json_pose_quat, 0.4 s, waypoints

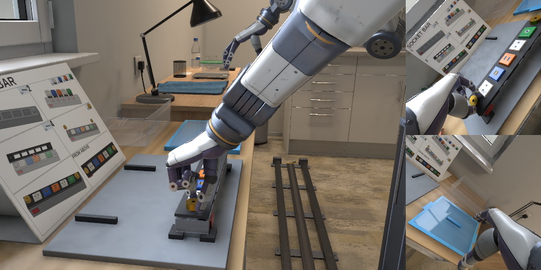R 308 -410 236, 0 0 -100, 100 0 0, 96, tips 15 -12 123, 21 106 124, 4 106 125, -13 107 122, -28 104 102. L 367 234 73, 1 2 -100, -93 36 0, 3, tips 3 -32 125, 28 -56 125, 7 -44 70, -10 -42 62, -22 -41 56. Base. Camera 275 823 368, 13 -95 -28, -99 -14 0
{"right": {"position": [0.308, -0.410, 0.236], "rotation": [0.000, 0.707, 0.707, 0.000], "gripper": 0.096, "thumb": [0.015, -0.012, 0.123], "index": [0.021, 0.106, 0.124], "middle": [0.004, 0.106, 0.125], "ring": [-0.013, 0.107, 0.122], "little": [-0.028, 0.104, 0.102]}, "left": {"position": [0.367, 0.234, 0.073], "rotation": [0.009, -0.565, 0.825, 0.007], "gripper": 0.003, "thumb": [0.003, -0.032, 0.125], "index": [0.028, -0.056, 0.125], "middle": [0.007, -0.044, 0.070], "ring": [-0.010, -0.042, 0.062], "little": [-0.022, -0.041, 0.056]}, "base": [0.000, 0.000, 0.000]}

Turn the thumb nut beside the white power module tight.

{"right": {"position": [0.309, -0.410, 0.236]}, "left": {"position": [0.370, 0.234, 0.073], "rotation": [0.010, -0.564, 0.825, 0.006], "gripper": 0.015, "thumb": [0.009, -0.025, 0.124], "index": [0.022, -0.067, 0.125], "middle": [0.006, -0.044, 0.069], "ring": [-0.010, -0.042, 0.061], "little": [-0.021, -0.041, 0.056]}}
